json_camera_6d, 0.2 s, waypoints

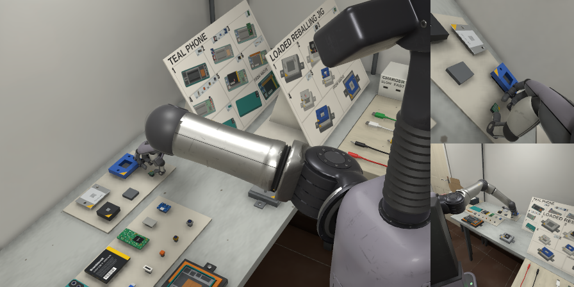R -166 73 1367, 5 79 61, -84 -30 46, 14, tips 14 21 90, 15 58 91, 5 36 62, -8 34 55. Base. Camera 900, -6 -79 -61
{"arm": {"position": [-0.166, 0.073, 1.367], "rotation": [-0.542, 0.537, -0.646, -0.839, -0.296, 0.458], "gripper": 0.014, "thumb": [0.014, 0.021, 0.090], "index": [0.015, 0.058, 0.091], "middle": [0.005, 0.036, 0.062], "ring": [-0.008, 0.034, 0.055]}, "base": [0.000, 0.000, 0.000]}

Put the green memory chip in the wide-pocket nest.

{"arm": {"position": [-0.166, 0.077, 1.370], "rotation": [-0.549, 0.533, -0.644, -0.834, -0.297, 0.466], "gripper": 0.014, "thumb": [0.015, 0.021, 0.091], "index": [0.014, 0.058, 0.092], "middle": [0.005, 0.036, 0.062], "ring": [-0.008, 0.034, 0.054]}, "base": [0.000, 0.000, 0.000]}
